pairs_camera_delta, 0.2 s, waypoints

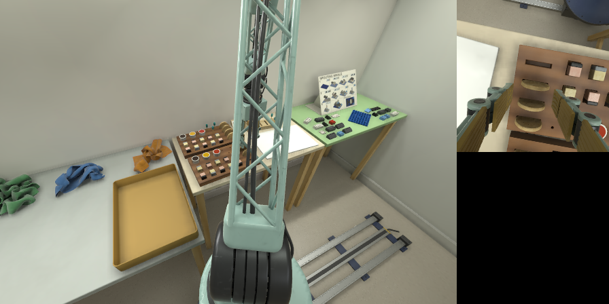R 107 -58 989, 0 74 67, -88 32 -35, 69. Base. Camera 738, 0 -74 -67

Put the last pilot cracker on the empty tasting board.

position x=+5 y=-31 z=+32 rotation rx=-0.1 ry=-8.8 rz=-7.9 grip=+2 | base forward=+0 left=+0 turn_left=+0.0
